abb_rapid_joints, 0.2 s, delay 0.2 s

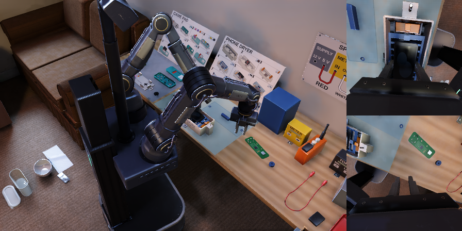R joints -5 17 -13 105 -19 57 -38, 423 -289 961, 0 0 -100, 66 -75 -1, 23. L joints -24 45 8 114 -39 38 -14, 367 16 841, 0 0 -100, -98 -21 0, 57. Torso joints 500. Base. Camera -296 -962 2010, 34 62 -71, 88 -48 0
T_ROB_R: MoveAbsJ [-4.6,17.5,-12.6,105.0,-19.1,56.9,-38.5], vmax, fine, tool0;
T_ROB_R: g_MoveTo 22.8;
T_ROB_L: MoveAbsJ [-23.7,45.0,8.0,113.6,-38.7,38.5,-14.0], vmax, fine, tool0;
T_ROB_L: g_MoveTo 57.2;
Set_torso [499.6];
Set_base [0.0,0.0,0.0];

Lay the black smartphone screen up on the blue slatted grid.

T_ROB_L: MoveAbsJ [-23.9,46.6,7.1,113.6,-39.7,36.8,-13.3], vmax, fine, tool0;
T_ROB_L: g_MoveTo 47.4;
